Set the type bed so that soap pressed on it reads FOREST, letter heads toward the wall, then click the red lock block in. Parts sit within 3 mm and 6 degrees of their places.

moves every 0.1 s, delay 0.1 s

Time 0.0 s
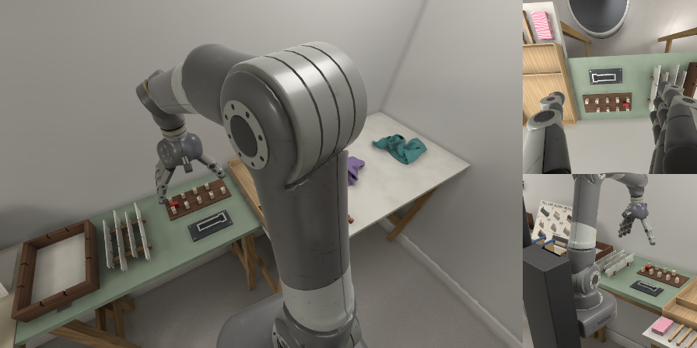C547 R446631367500600500408500462152t500408676i530590678m500590678r470590678e504529294

hold
Ri500503499r500503499
Ri500513494r500513494
Ri500520490r500520490
Ri500528483r500528483
Ri500522485r500522485
Ri500512491r500512491
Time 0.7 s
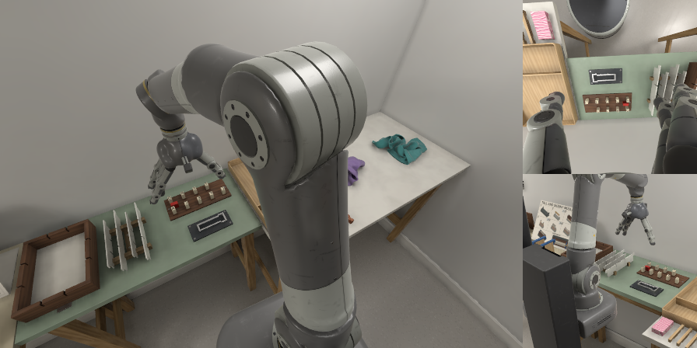C547 R446631367500600500408500462152t500407676i530619662m500590678r470619662e504529294

Ri500506495r500506495
Ri500503497r500503497
Rt500501500m500499500
R500500500500501500500t500509500m500491500
R500501501500504500500t500512500m500488500
R500502503500508500500t500511499m500489499
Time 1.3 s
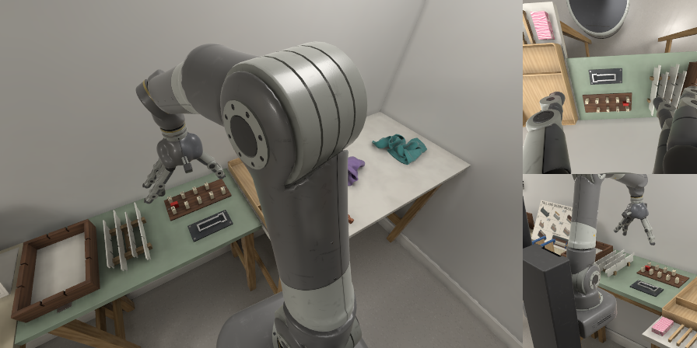C547 R446631367500600500407500464143t500415677i530621660m500582679r470621660e504529295

R499503505500512500500t500509499m500490499
R499505506500517500500t500508500m500489500
R499506507500522501500t500507500m500488500
R499507509500528501500t500507500m500488500
R499509511500532500500t500507500m500488500
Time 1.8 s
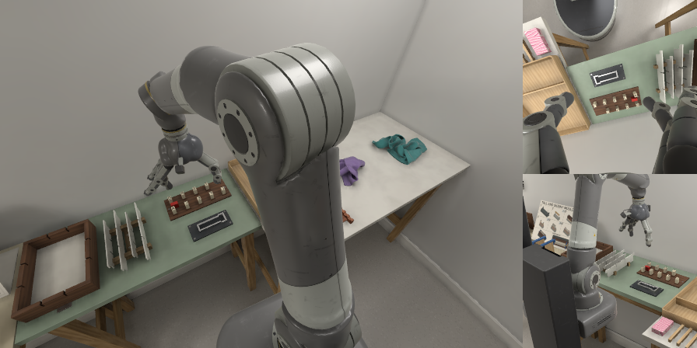C547 R445634370499600500400499495117t500426676i530621660m500566678r470621660e502531297

R498511513500535500500t500507500m500488500
R497511514501537501500t500508499m500488500
R498512516501538501500t500509500m500488500
R498513517500538501500t500509500m500488500
R497515518500538501500t500510500m500488500
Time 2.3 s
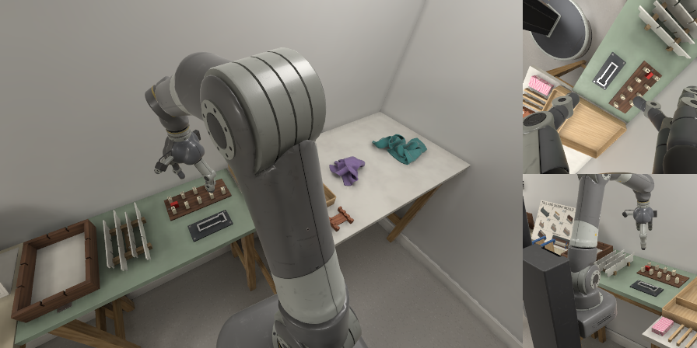C547 R444641379499600500425499566086t500438676i530621660m500546678r470621660e496534303

R497515518501539500500t500510500m500488500
R497514518501539500500t500510500m500488500
R496514518501538501500t500509500m500488500
R497514519502538501500t500511500m500490500
R497515518501538500500t500512500m500495500
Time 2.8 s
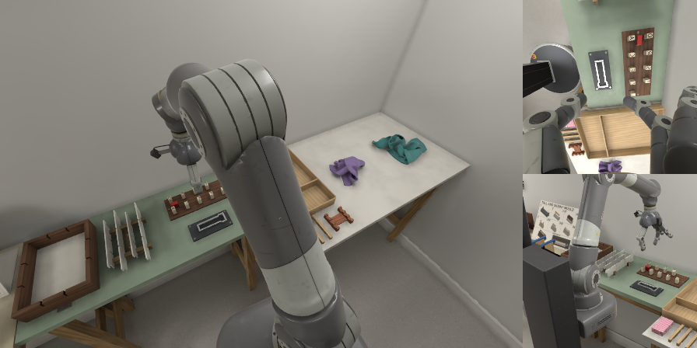C547 R443648388500600502483498599057t500450676i530621660m500530678r470621660e487540310

R497515518501538500500t500512500m500497500
R497515518501538500500t500512500
R497514518501538500500t500512500
R497514518501538500500t500502499m500497499e478517507
R497515518501538500500t500505498i500501499m500490497r500501499
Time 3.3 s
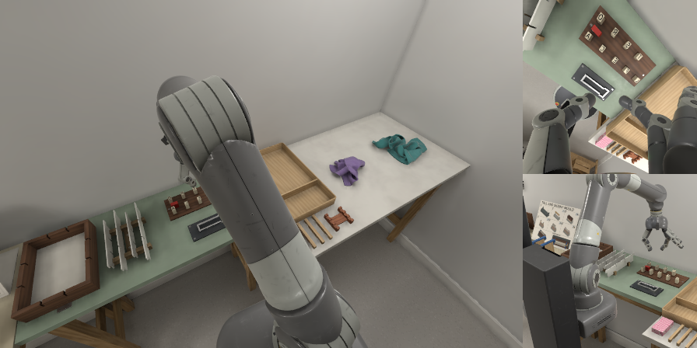C547 R441656399502600502554497584037t500466676i530621660m500526678r470621660e476548316

R496516518501538500500t500503500i500504497m500499500r500504497
R497516518501538499500t500507499i500502498m500495499r500502498
R498516518501538499500t500502501i500504496m500505502r500504496
R497516517501539500500t500501500i500502498m500501500r500502498
R497517517501538500500t500501501m500505501
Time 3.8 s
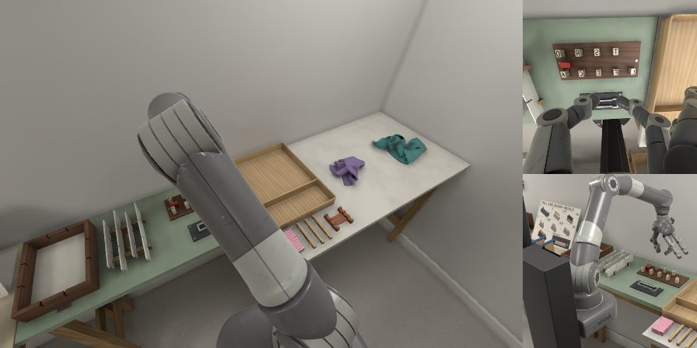C547 R440665408504600500597496525028t500471675i530623658m500522677r470623658e466561322

R498517517501538500500
R497517517501538499500
R497517516500538499500t500501500
R498518515500537500500
R499519515501534500500
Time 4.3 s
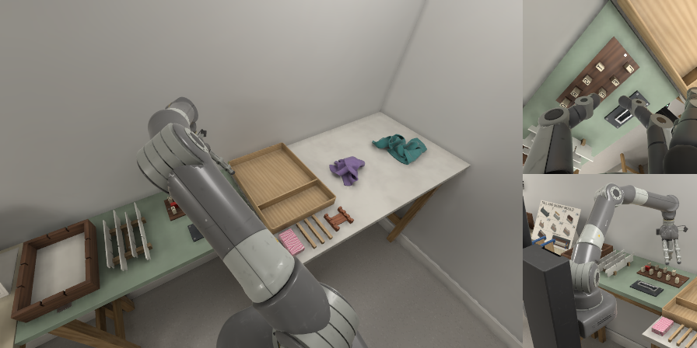C547 R438675417505600497588494453031t500472676i530624657m500526678r470624657e459576330

R498519514501530500500
R498518513500525500500
R498517511500521500500
R499516509501516500500
R499514507501511501500
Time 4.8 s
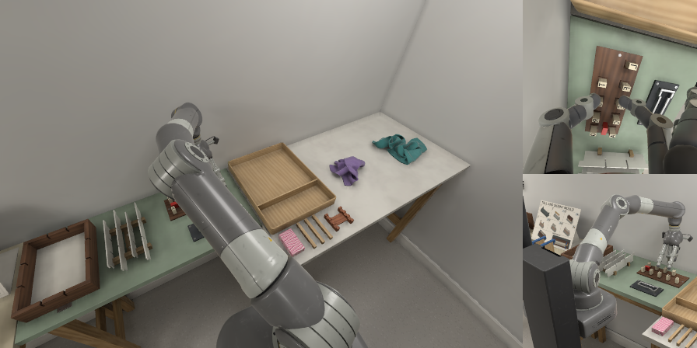C547 R437685424504600494554493416031t500472676i530624657m500526678r470624657e457589336

R499513505500506501500
R500511505500502500500
R500509503
R500506502
R500504502
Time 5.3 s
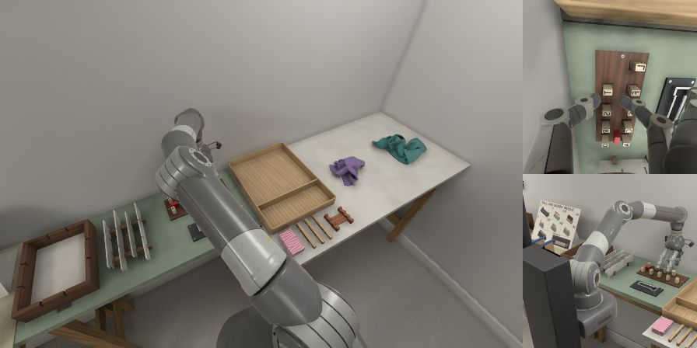C547 R437691427503600494547494412031t500472676i530624657m500526678r470624657e457594339

R500503502
hold
hold
R500501499
R499507499
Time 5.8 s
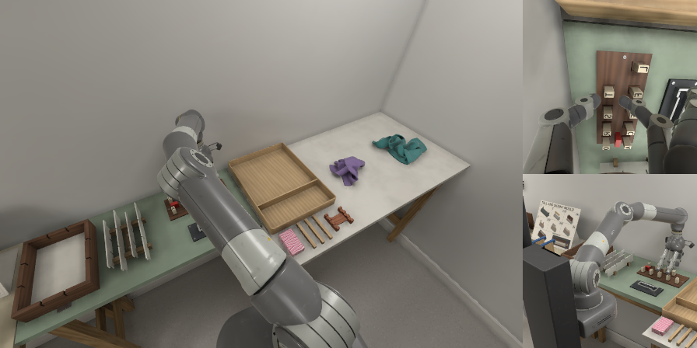C547 R437692427503600495547494412031t500472676i530624657m500526678r470624657e457595339

R499513499
R499515499
R500514499
R500511499
R500507500
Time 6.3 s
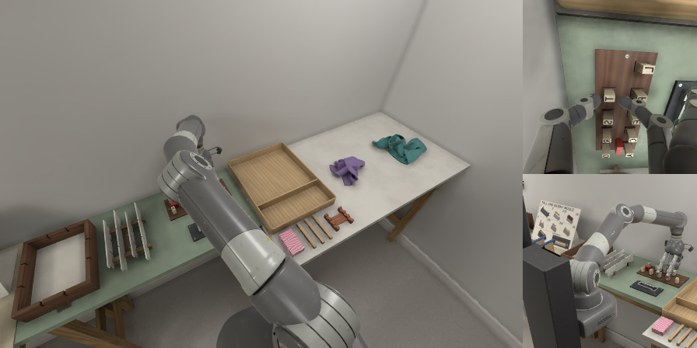C547 R436699427503600494547494412031t500472676i530624657m500526678r470624657e457599340

R500503500
hold
hold
hold
Rt500505500m500496500
hold
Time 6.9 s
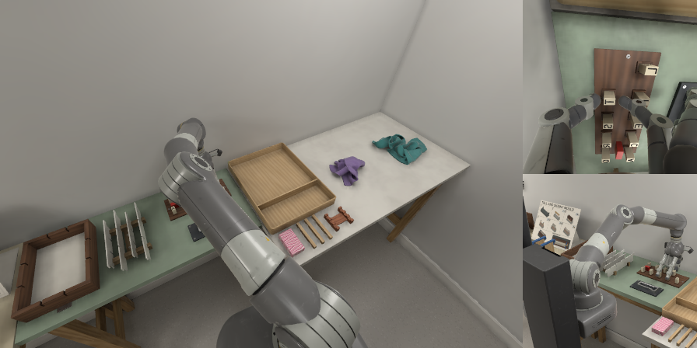C547 R436700427503600494548494412030t500472676i530624657m500525678r470624657e457599340

Rt500505500m500495500
Rt500505500m500495500
Rt500505500m500495500
Rt500505500m500495500
Rt500502499m500497499
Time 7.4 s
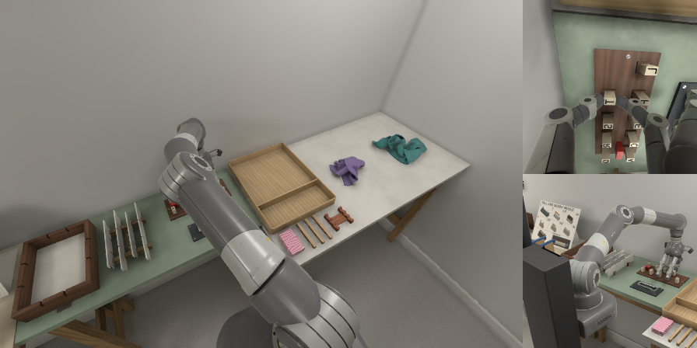C547 R436700427503600495548494412017t500479676i530624657m500519678r470624657e457599340

Rt500507497i500496504m500490496r500496504
Rt500511495i500493506m500482492r500493506
Rt500513495i500493506m500480492r500493506
R500499500t500513495i500492506m500480492r500492506
R500492500i500492506r500492506
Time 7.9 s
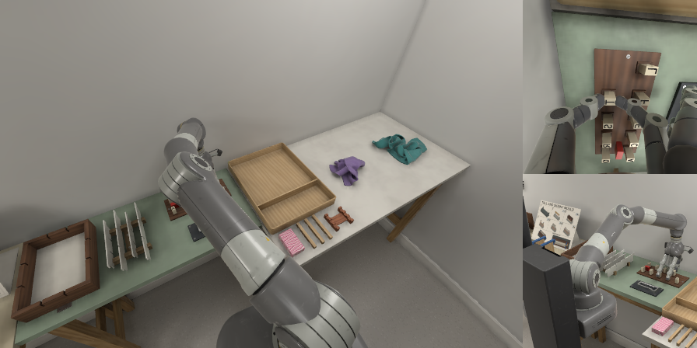C547 R436700427503600495548494412014t500480675i530618663m500518677r470618663e457599340

R500484499i500492506r500492506
R501476493i500492505r500492505
R502473483i500492505r500492505
R502480468
R504491455i500493504r500493504
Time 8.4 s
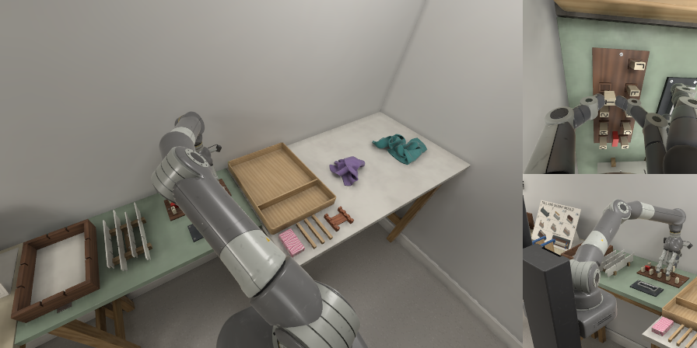C547 R437689422502600495548494412014t500480675i530606671m500518677r470606671e454586332

R504497449
R505499449
R505500448i500497501r500497501
R505500448
R504501450i500497501r500497501
